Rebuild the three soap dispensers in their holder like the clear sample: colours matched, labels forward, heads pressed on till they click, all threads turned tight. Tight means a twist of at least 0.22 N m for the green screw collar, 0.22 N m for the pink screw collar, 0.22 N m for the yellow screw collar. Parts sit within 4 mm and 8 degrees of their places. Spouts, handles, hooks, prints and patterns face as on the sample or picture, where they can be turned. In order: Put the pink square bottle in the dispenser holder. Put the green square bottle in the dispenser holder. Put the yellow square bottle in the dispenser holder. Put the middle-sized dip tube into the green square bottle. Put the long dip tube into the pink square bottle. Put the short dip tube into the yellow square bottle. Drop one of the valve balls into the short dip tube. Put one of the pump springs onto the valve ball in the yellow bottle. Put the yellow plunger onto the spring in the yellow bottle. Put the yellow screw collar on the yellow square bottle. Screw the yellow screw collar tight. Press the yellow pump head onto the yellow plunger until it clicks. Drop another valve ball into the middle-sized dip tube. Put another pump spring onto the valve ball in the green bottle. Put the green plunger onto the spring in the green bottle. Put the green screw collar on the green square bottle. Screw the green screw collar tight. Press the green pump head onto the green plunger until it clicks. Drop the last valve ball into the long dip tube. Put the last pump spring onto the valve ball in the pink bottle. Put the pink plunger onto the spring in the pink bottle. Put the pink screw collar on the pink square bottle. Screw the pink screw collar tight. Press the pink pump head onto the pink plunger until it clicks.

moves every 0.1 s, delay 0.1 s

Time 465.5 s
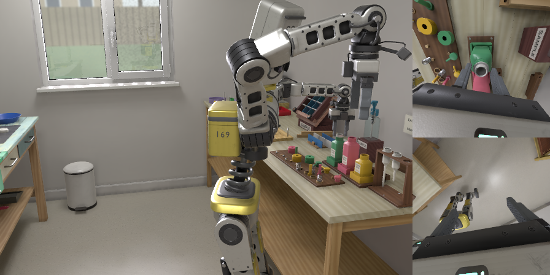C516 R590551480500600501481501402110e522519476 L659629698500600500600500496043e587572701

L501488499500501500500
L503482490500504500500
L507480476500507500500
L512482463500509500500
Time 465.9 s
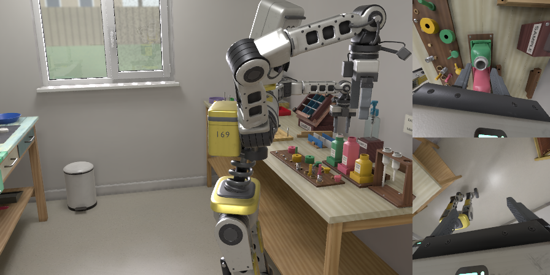C516 R590551481500600501481501402110e522519476 L660624695500600500600500492043e588572701

L514486456500511500500e518491489
L514490453500511500500e520489487
L514493453500511500500e522493485
L515496453500511500500e525496482
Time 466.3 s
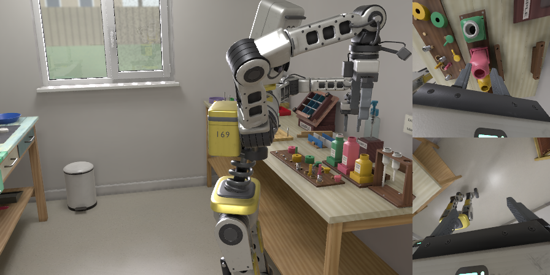C516 R590551480500600501481501402110e522519476 L666618676500600501597500477043e595568696

L515497452499511500500e525494480
L515497452499511500500e525495478
L515497452500511500500
L514499452500511500500
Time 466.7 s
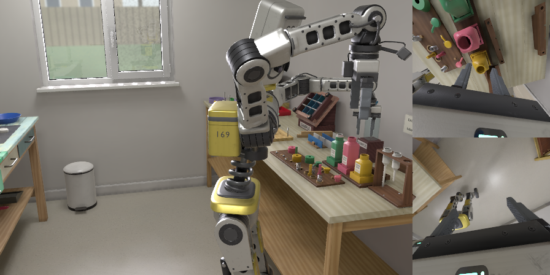C516 R590551481500600501481501402110e522519476 L673617655500600500592500461043e606566688

L515499452500511500500
L515500453500511500500
L514500454499511500500
L512500460499510500500
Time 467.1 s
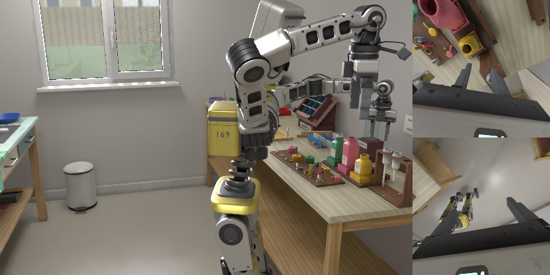C516 R590551480500600501481501402110e522519476 L679617635500600500584501446043e617565675

L509500470500507500500
L506500482500504499500
hold
hold
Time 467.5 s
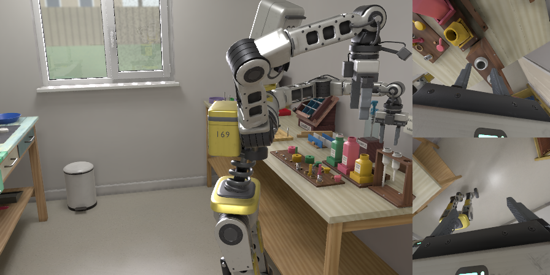C516 R590551480500600501481501402110e522519476 L682616623500600500579500438043e623565664

L500500501500500500500
hold
hold
hold
hold
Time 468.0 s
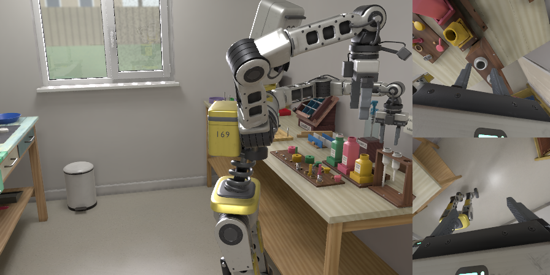C516 R590551480500600501481501402110e522519476 L682616623500600500579500438043e623565664

L500509500
L499517501
L499518501
L500513500
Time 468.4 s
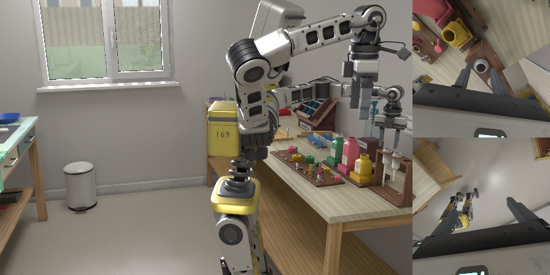C516 R590551480500600501481501402110e522519476 L682621624500600500579500438043e623566665

L500507500
hold
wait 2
L500500500500500500479
hold
